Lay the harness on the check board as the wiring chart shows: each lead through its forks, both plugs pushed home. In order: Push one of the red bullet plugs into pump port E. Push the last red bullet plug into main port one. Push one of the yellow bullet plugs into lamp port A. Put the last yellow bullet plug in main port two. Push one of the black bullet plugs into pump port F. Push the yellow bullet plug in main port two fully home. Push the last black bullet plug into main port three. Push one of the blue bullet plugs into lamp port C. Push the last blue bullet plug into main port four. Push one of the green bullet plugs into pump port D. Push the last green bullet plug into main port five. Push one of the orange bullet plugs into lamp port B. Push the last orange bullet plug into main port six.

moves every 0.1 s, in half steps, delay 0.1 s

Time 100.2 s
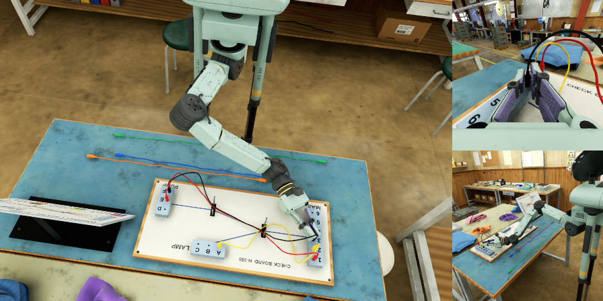C556 R584749342547511412412500453010e480698418

R500500500
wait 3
R500500500500500500510
R500500500500500500506
hold
hold
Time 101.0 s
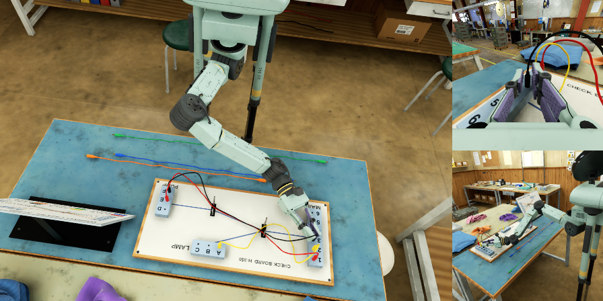C556 R584749342547511412412500453017e480698418

R498496504
R495478522501498494500
R486456540503494487500
R471428547508488478500
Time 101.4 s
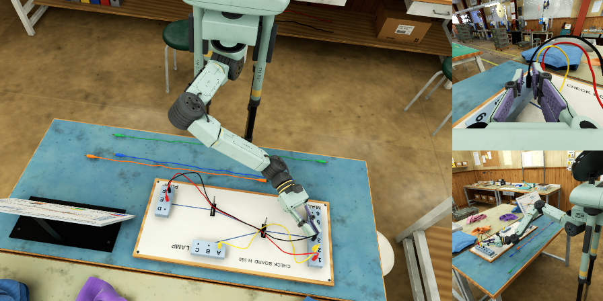C556 R582745346549510413413504451017e476696420

R457408548513482471500
R434406549519476472500
R414420549521472478500
R394436550524470488500
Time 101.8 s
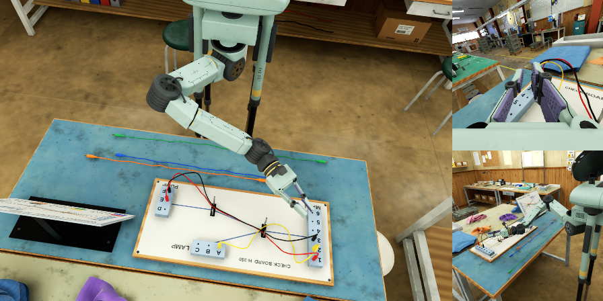C556 R569727356563510423424526441017e453689437

R387454551524468498500
R382468554522466505500
R377478558520466512500
R377484558515466519500
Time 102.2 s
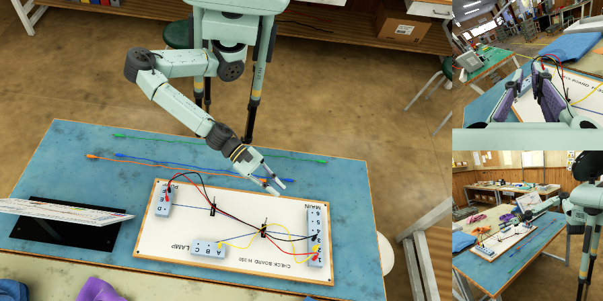C556 R545719368578523442438535430017e433687465

R377488561512464521500
R378494563509466524500
R375498562507468528500
R378502563503470529500
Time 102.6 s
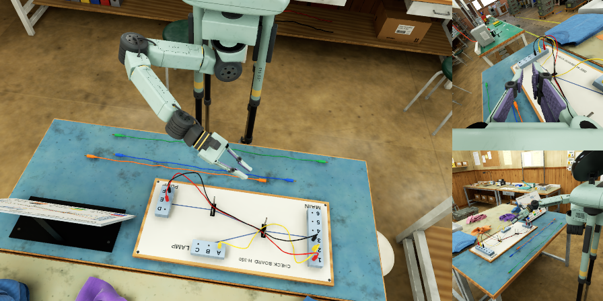C556 R520717381583541463449530419017e426688484

R374506564501470530500e494490556
R374512564502472532500e499482550
R377514561501474533533e503480542
R374518558499474534500e505480537
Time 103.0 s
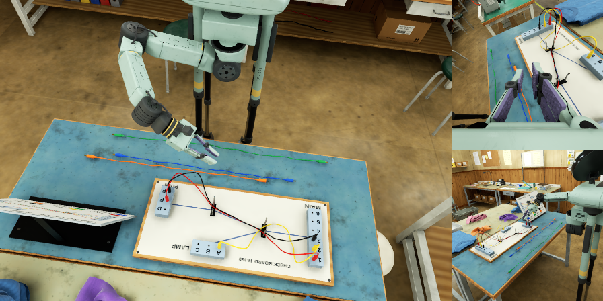C556 R497719393579557477458522412017e426687493

R373520556501474536500e502490532
R374524554501476536500e497508525
R372530552500478538500e497506525
R371534548500480541500e503492523
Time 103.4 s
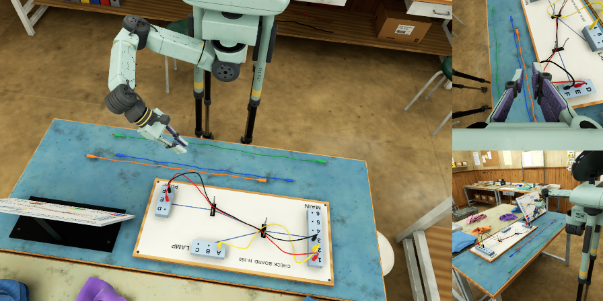C556 R467724406563577489471511405021e425686502

R370534546500482544500e508480522
R372536542501484543500e502496519
R370538536501486546500e498508517
R373538531502488547500
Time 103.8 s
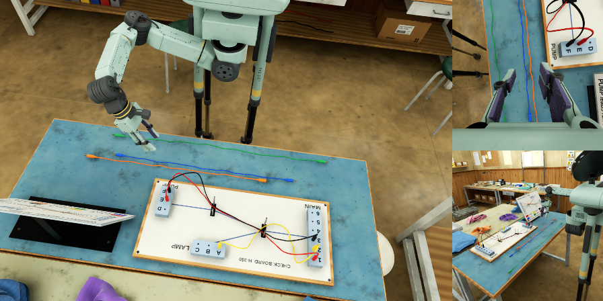C556 R441732414538592494480503402050e426686507

R375536530503488549500
R388534527504490546500
R405534520504494540500
R432536514505496532500e498506504
